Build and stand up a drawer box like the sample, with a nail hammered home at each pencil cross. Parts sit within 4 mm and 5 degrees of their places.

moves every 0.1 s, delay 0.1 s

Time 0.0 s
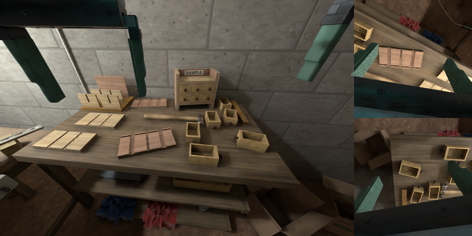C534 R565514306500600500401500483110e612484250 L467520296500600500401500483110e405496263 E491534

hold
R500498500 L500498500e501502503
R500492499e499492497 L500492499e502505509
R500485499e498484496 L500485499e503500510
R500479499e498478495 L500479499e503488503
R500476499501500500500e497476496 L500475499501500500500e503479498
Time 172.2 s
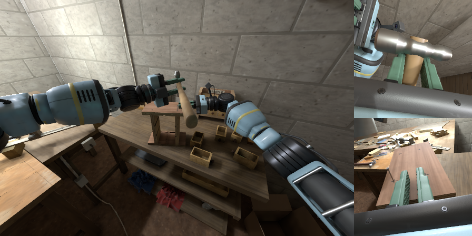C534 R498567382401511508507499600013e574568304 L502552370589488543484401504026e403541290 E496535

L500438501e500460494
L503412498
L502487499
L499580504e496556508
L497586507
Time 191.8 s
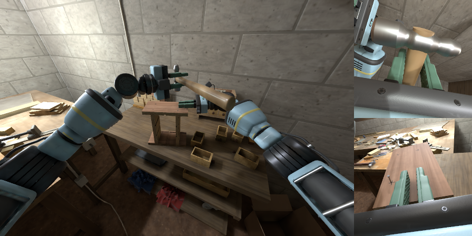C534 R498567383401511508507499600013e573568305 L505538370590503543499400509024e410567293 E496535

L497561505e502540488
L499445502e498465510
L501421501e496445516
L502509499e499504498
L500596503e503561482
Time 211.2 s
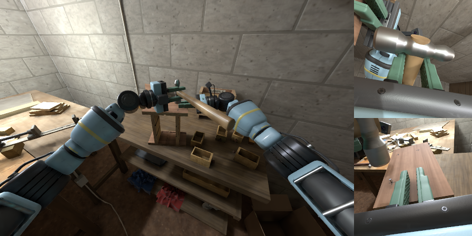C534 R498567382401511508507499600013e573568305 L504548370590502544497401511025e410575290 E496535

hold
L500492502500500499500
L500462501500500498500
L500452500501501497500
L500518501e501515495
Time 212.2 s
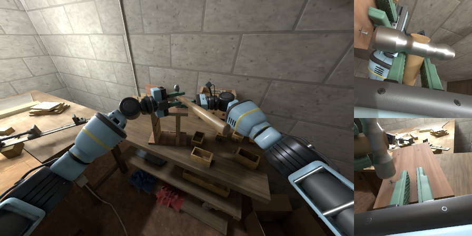C534 R498567382401511508507499600013e573568304 L503540370590498543493401509025e411569291 E496535

L500597503e507561479
L499539504e503526491
L500426502e495452516
L501433501
L501534500
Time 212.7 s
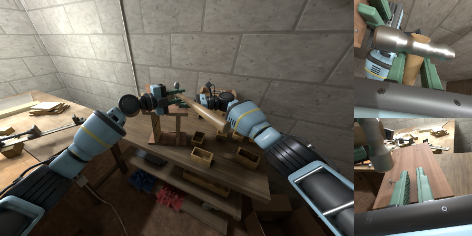C534 R498567382401511508507499600013e573568304 L503537370590498543493401509025e411569291 E496535

L499596503e507561479
L499516503e500510496
L500417501e494445519
L501446500e495465512
L501558501e502535487
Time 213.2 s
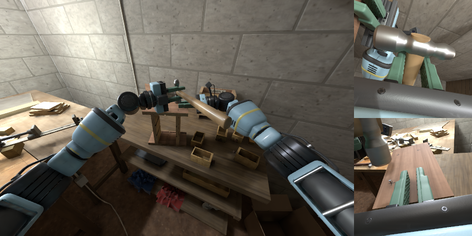C534 R498567382401511507507499600013e573568304 L503535370590498543493401509025e411569291 E496535

L499591504e506557480
L499493503e499496501
L501416501e494442519
L501464500e496476508
L500574502e505546483
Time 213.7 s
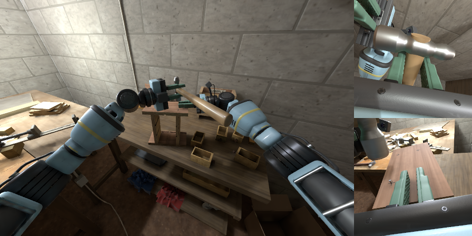C534 R498567382401511508507499600013e573568305 L503536370590498543494401509025e410570291 E496535

L499579505e505550483
L499466502e498481507
L501417500498500501500e498450519
L501485499e504496502
L501590503e510558479
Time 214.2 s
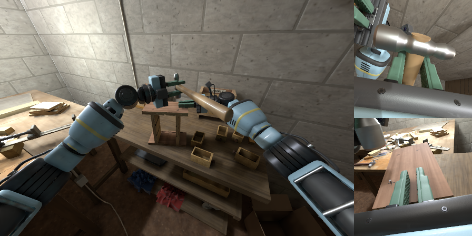C534 R498567382401511508507499600013e573568305 L504536370590498543494401509025e412573291 E496535

L498557505e504537487
L499442502e496464513
L500428501
L502520499
L500597504e507559478
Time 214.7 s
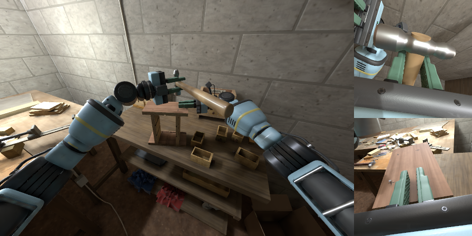C534 R498567383401511508507499600013e573568305 L503539370590499543494401509025e412577290 E496535

L499546504e502528489
L500471502e495480508
L501466501
hold
hold
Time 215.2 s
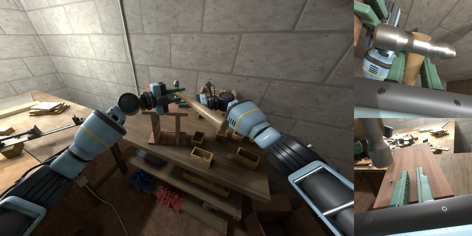C534 R498567382401511508507499600013e573568305 L504549370590499543494401510025e412578289 E496535

L499500502
L500492501
L501461499
L501452497
L501519498e498511494
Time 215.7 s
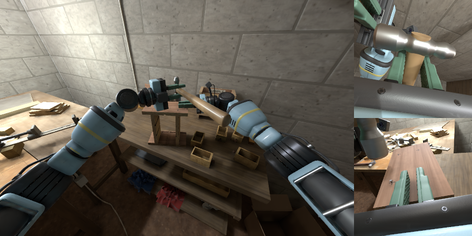C534 R498567382401511508507499600013e573568304 L504538369590498543493401509025e412571291 E496535

L500600503500499500500e505560476
L499559504e503537486
L500446501e496467513
L501421501e493447520
L501508500e499503498
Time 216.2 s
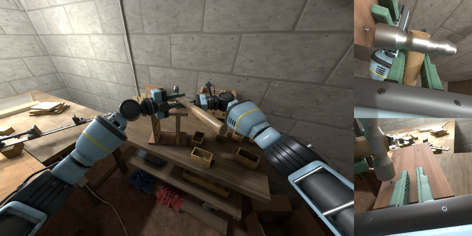C534 R498567382401511508507499600013e574568304 L504540369590497544493401507025e411572290 E496535

L500598504498500500500e507558478
L499539504e502523491
L500426501e495453518
L501433500
L500533500
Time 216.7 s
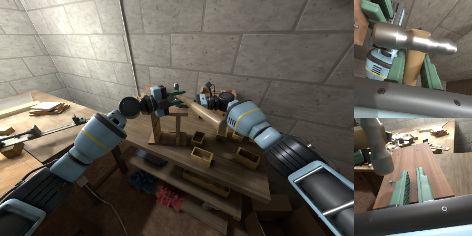C534 R498567382401511508507499600013e573568304 L504538368590497544493401508025e411571290 E496535

L499596504e508559478
L499516504e501509497
L500419501e494445521
L501448500e496465513
L501557501e503533487
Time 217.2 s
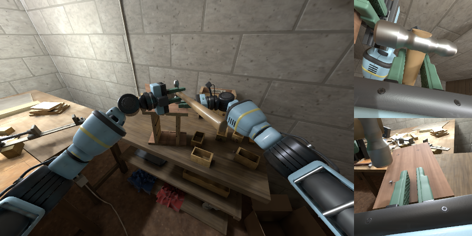C534 R498567382401511508507499600013e573568304 L504536368590497544493401508025e411572290 E496535

L499591505
L499491503
L501416501e493441522
L501463500e495474509
L500575502e504544482
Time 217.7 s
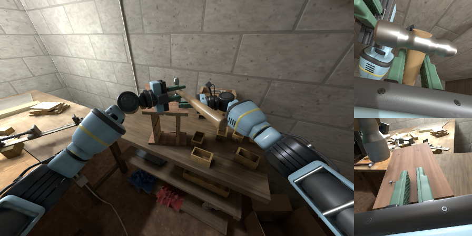C534 R498567382401511508507499600013e573568304 L504536369590497544493401508025e411573290 E496535

L498578504
L499468502
L501417501e493442522
L501483500e497487505
L500590503e507554479
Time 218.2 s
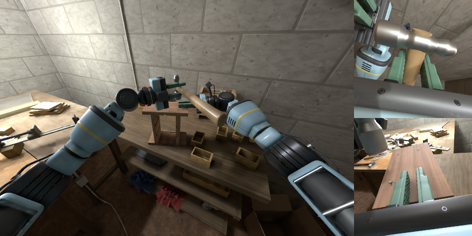C534 R498567382401511508507499600013e573568305 L504537369590498544494401508025e411574290 E496535

L499560504e505538486
L500443502e496465513
L501423501
L501509499
L499596503e508559478
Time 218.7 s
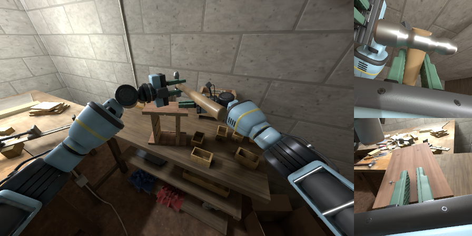C534 R498567383401511508507499600013e573568305 L504539369590498544494401508024e411576290 E496535

L499539504e502523491
L500427502e494453518
L501433501
L501533500
L499595503e508559477
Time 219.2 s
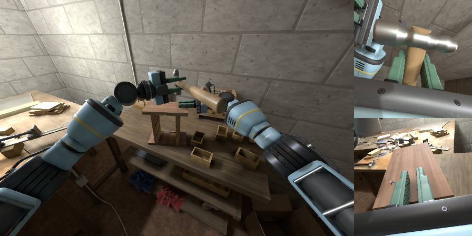C534 R498567382401511508507499600013e573568305 L504541369590499544494401509024e411577289 E496535

L499517503e501510496
L500419501e493445521
L501449500e495465514
L500556501e503533487
L499590505
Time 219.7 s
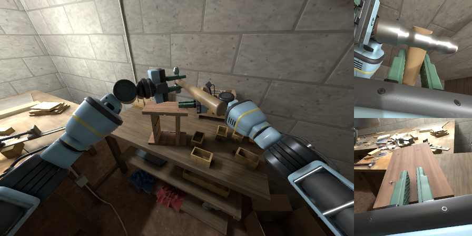C534 R498567383401511508507499600013e573568305 L504544369590499544495401509024e411580289 E496535

L499491503
L501416501e492440522
L501463500e495473509
L500576502e505545482
L499578504
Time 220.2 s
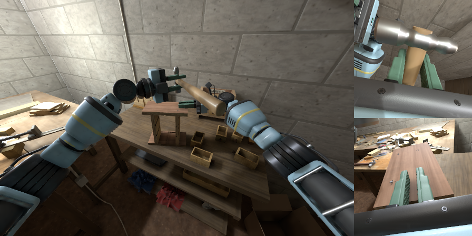C534 R498568383401511507507499600013e573568305 L504547369590499544495401509024e411582288 E496534

L500468502
L501417501e492442521
L501485499e497488504
L499588502e507554479
L499571504e506545484
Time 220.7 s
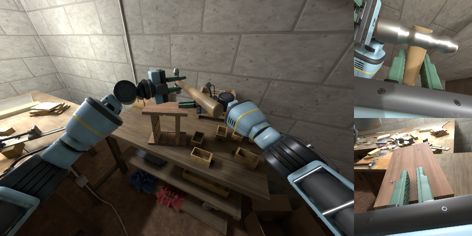C534 R498567383401511507507499600013e573568305 L504550369590500544495401509024e411583287 E496534

L500481502e498489505
L501464502e494473511
L500475500
hold
hold
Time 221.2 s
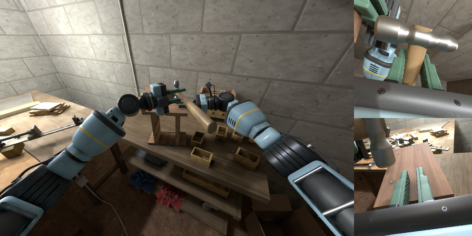C534 R498567382401511508507499600013e573568305 L504550369590498544494401509024e411579288 E496535

L502501497501501507500
L503503493502501513500
L502501495502501509500
L500501499
L500501501500500500500
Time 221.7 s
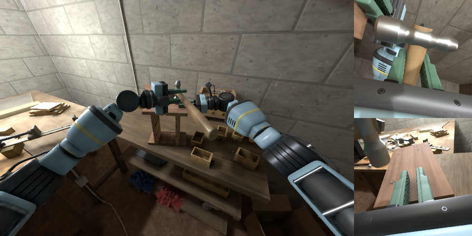C534 R498567382401511508507499600013e573568305 L504550366590508543506400507024e408574289 E496535

hold
hold
hold
hold
L500466502
L500447501e501465511
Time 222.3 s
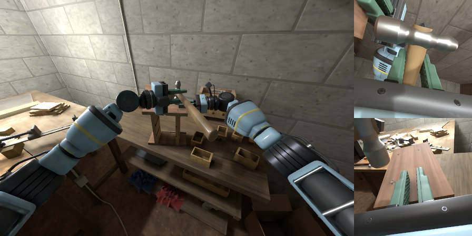C534 R498567382401511507507499600013e573568304 L504546366590508543505400507024e409572290 E496535

L500509501e497502498
L500600503e501559480
L499561504e501538488
L499443502e500465512
L500426501
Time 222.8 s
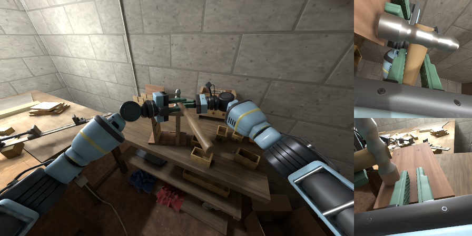C534 R498567382401511508507499600013e574568304 L504549366590507543505400507024e409573289 E496535

L502521499
L500594503e501556482
L499518504e499510497
L499417502e499446518
L501455500e498469510
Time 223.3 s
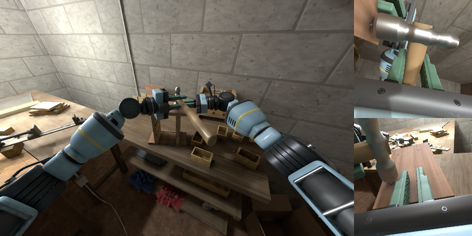C534 R498567382401511508507499600013e574568304 L504543366590507543505400507024e409569290 E496535

L501571500e501541485
L499578504
L498466503
L501420501e497443520
L502497499e497494501
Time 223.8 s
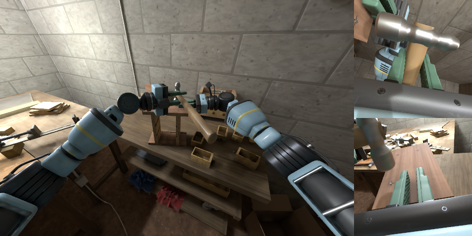C534 R498567382401511507507499600013e573568304 L504540366590507543505400507024e408568291 E496535

L500593502e501554481
L498557504
L499473502
L501463501
L501482500
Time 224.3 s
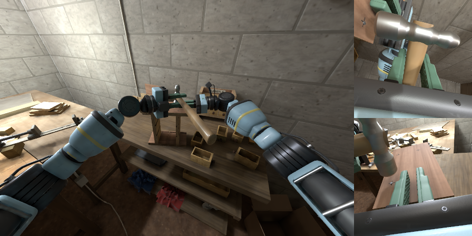C534 R498567382401511508507499600013e573568305 L504551366590507543505400506024e408575289 E496535

hold
hold
R501509502500499494503 L500489501
R503504502502498491500 L501479499502500501500
R506502501507497490500 L500477491507501503500
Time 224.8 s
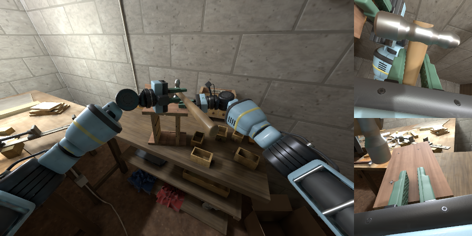C534 R498567382401515506506497600016e573565305 L504546366590508543506400506024e408571289 E496535

R509502499511495491500 L499484483512502505500e488492498
R511502498514494491500 L499488478516502506500e486495496
R511502498515494490500 L499491477518502506500e487499495
R512502499515494490500 L499493477517502506500e487500494
R513503500515493491500 L500494476517503506500
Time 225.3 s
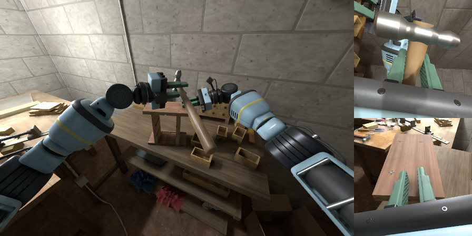C534 R503566382405530502494473596016e573559306 L504540355591506542517404478024e401569287 E496535

R513502500516493491500 L500493475518503506500
R512502500516493490500 L499494476517502506500
R513502500515494490500 L499494475517502506500
R513502500515493491500 L500494474518502506500
R513501499515492491500 L500495473518503506500
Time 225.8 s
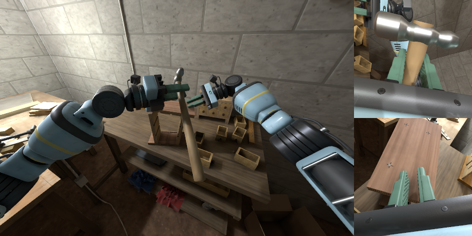C534 R510567381411545501476449583016e575554306 L504536341592503539526420447024e395569284 E496535

R513501499514492491500 L499494471517504505500
R514502499514491491500 L497494467516506503500
R514502500514490491500 L496494463515509500500
R514502500513490492500 L495494461514512498500
R514503499513490492500 L495495461514513498500e491512490
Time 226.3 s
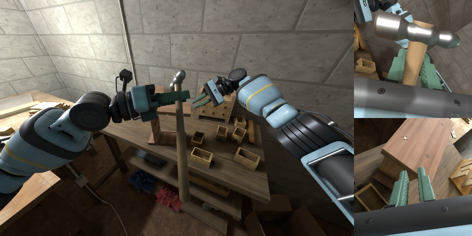C534 R518568381420559500452435559016e575549306 L502533320597496524517442420024e388572279 E496535

R515503500513491491500 L496497464515509500500
R515502500513491491500 L498497468517504502500
R514501500513490491500 L500499474517499504500
R514503500513490491500e509492497 L501500478517496505500
R515503500513490491500e510493498 L501500480517495505500
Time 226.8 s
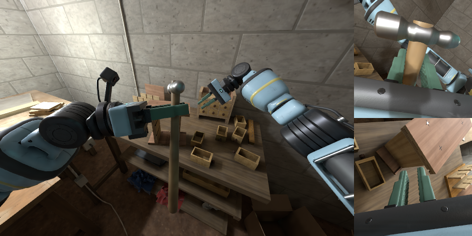C534 R525569381429571503434433534016e579546305 L502532306598495520517468407024e383572275 E496535

R516503500512490491500 L501500481517496504500
R516503500511489491500 L500500483516496504500
R515504500510488490500 L500501485513496504500
R515504500510487490500 L500500488510497503500
R516503500510487490500 L501500491508498502500
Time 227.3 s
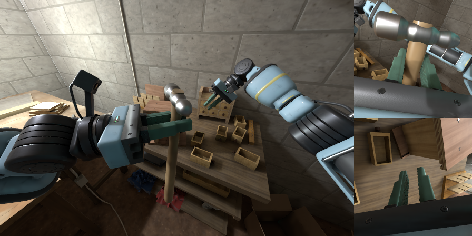C534 R533571382441581505419441505016e581544305 L502533298597497526526496403024e382571274 E496535

R517504500509488490500 L501499495505499501500
R516504500509488490500 L500499498
R516504500510487490500
R516503500509488491500
R510502500505493495500
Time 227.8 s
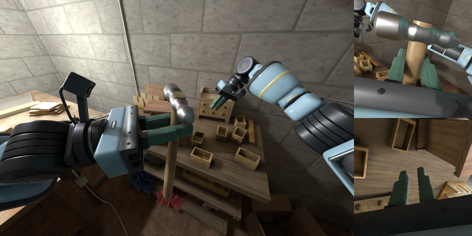C534 R542573382455589509412458476016e584542304 L502533296596496527527500404024e382572274 E496535

hold
hold
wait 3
L501499498
L501499497
hold
